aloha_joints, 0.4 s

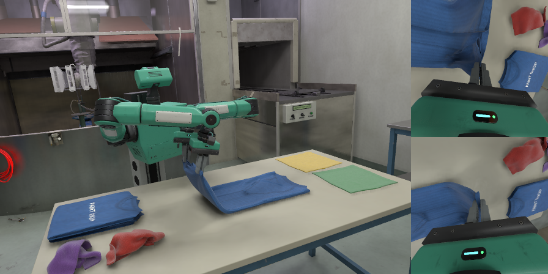R joints 115 24 -112 85 -67 97 -105, 611 -158 1007, -15 -22 -96, -32 -91 26, 6. L joints 99 13 -84 112 88 -79 82, 459 -110 1007, 18 -29 -94, -33 -92 22, 4. Torso joints 551. Base. Camera 1409 -780 1383, -75 62 -23, 65 76 -7
[1.733, 0.230, -1.472, 1.951, 1.536, -1.376, 1.435, 0.03, 2.003, 0.422, -1.959, 1.492, -1.172, 1.686, -1.834, 0.06, 0.551, 0.000, 0.000, 0.000]

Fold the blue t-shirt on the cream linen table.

[1.732, 0.234, -1.471, 1.953, 1.536, -1.374, 1.434, 0.03, 2.004, 0.418, -1.959, 1.490, -1.172, 1.688, -1.834, 0.04, 0.551, 0.027, 0.077, -0.003]
